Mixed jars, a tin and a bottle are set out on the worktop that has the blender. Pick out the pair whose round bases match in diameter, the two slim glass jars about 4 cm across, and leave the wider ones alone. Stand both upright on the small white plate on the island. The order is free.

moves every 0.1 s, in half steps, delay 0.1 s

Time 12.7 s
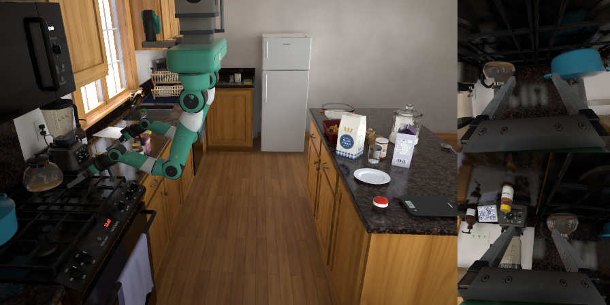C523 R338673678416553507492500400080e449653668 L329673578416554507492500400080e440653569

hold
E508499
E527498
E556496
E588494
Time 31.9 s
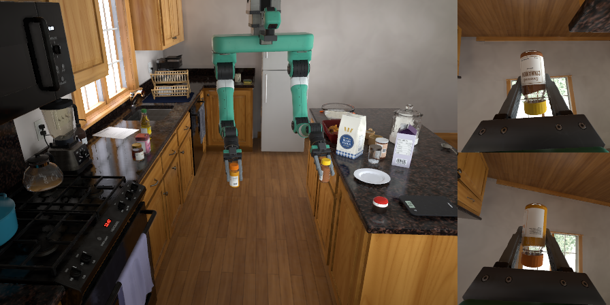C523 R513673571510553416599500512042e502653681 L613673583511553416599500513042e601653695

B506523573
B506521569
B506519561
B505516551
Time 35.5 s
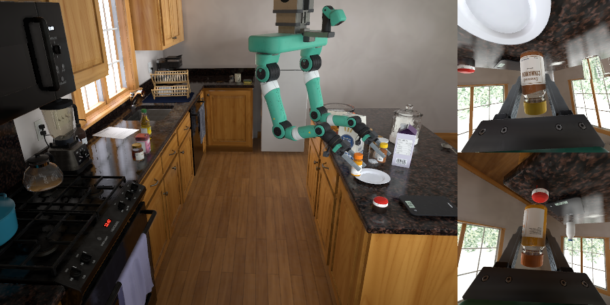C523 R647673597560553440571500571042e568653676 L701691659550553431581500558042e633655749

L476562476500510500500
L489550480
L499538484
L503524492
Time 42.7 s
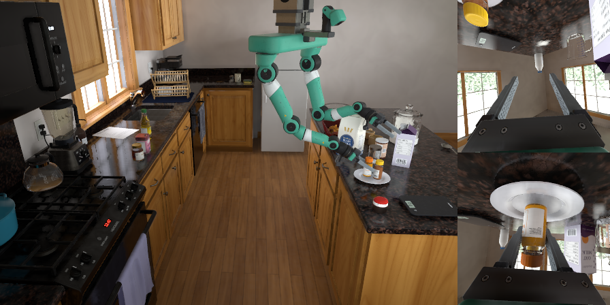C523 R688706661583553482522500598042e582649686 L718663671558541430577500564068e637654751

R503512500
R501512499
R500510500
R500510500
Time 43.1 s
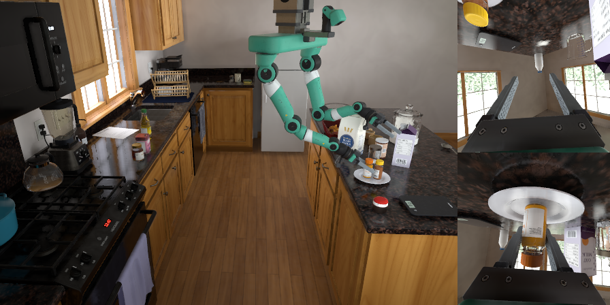C523 R689708661583553482522500598042e584649686 L718663671558541430577500564068e637654751

R500508500
R500508500
R500500500
R499500501
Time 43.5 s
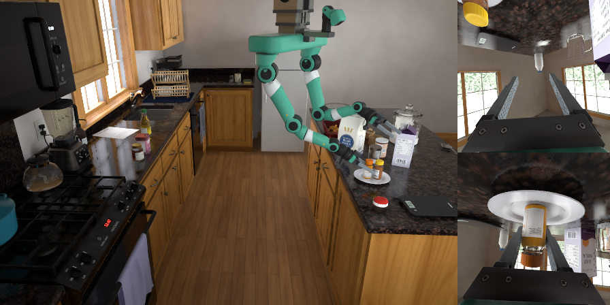C523 R689708661583553482522500598042e585648686 L718663671558541430577500564068e637654751

hold
hold
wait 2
R500500500500500500525
hold
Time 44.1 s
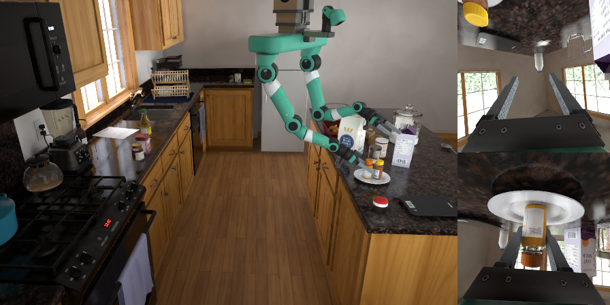C523 R689708661583553482522500598046e584649686 L718663671558541430577500564068e637654751

hold
R500498500
hold
hold
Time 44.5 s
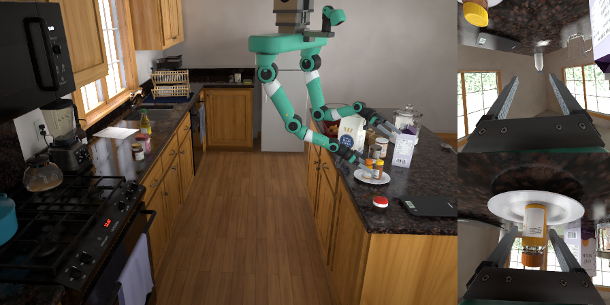C523 R689708661583553482522500598067e584649686 L718663671558541430577500564068e637654751

hold
R486488503
R472474506
R453456510
R439444513
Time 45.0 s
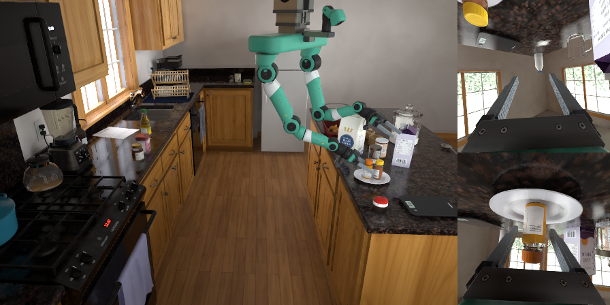C523 R686706661583553482522500598067e578652687 L718663671558541430577500564068e637654751

R428430516
R419424518
R417420518
R417420518500500500500
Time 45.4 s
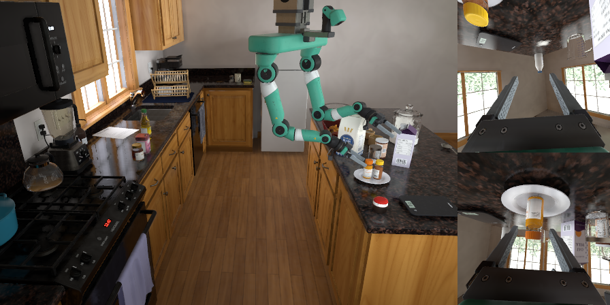C523 R674694664583553482522500598067e562657691 L718663671558541430577500564068e637654751

R424426517
R434434516
R446446511
R458458509
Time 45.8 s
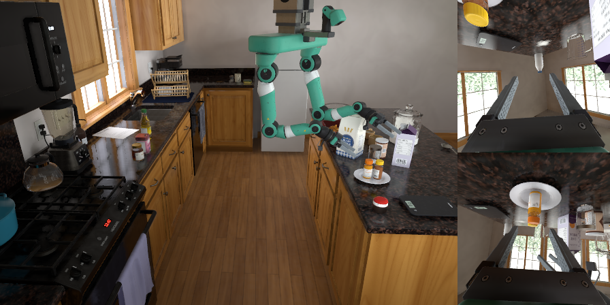C523 R661682667583553482522500598067e551658694 L718663671558541430577500564068e637654751

R475474506
hold
hold
hold
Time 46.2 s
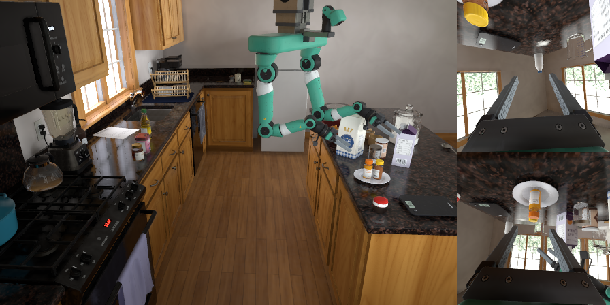C523 R657678668583553482522500598067e549658695 L718663671558541430577500564068e637654751

hold
hold
hold
hold
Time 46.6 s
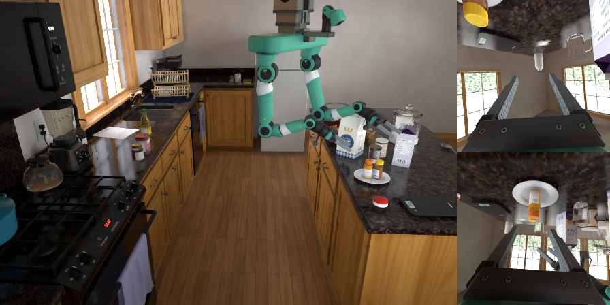C523 R657678668583553482522500598067e549658695 L718663671558541430577500564068e637654751

hold
hold
hold
hold
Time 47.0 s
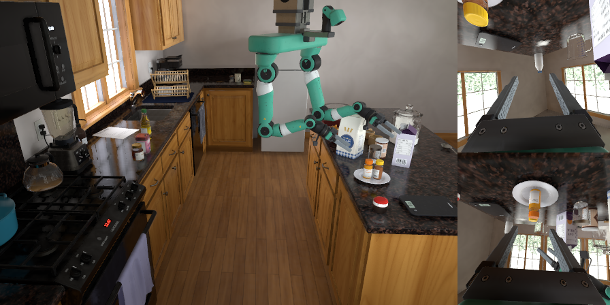C523 R657678668583553482522500598067e549658695 L718663671558541430577500564068e637654751

done
